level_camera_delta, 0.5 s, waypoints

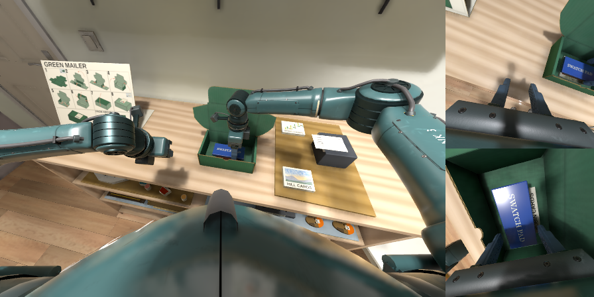R 51 456 385, 1 100 0, 18 0 98, 73. L -194 374 300, 3 87 49, 100 1 -6, 40. Base. Head -1 49. Camera 515, 0 76 65, 100 0 0

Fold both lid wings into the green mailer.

R541373472501501508491 L525472546493549508500 B500500500
